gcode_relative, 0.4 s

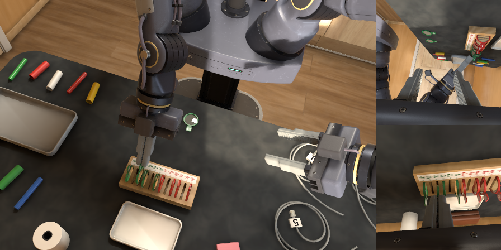R 560 -54 70, 53 1 -85, -3 100 0, 1. L 492 188 164, -21 -84 -49, 98 -19 -10, 50. Camera 815 85 659, -52 -11 -84, -32 94 7

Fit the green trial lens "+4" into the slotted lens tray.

T1 G91 G1 X0.0 Y-0.3 Z-3.7 A0.0 B0.0 C0.0 S0.0
